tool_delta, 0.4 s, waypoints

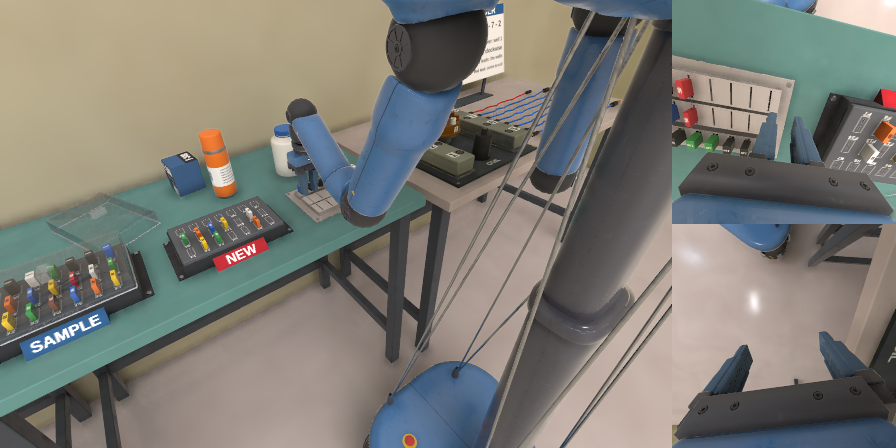R 674 567 1002, 0 100 0, -74 0 67, 94. L -110 517 877, -2 100 3, -82 0 -57, 22. Base. Camera 614, -4 60 80, 100 6 0

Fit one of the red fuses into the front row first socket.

R500500500 L502339506500504499500 B500500500
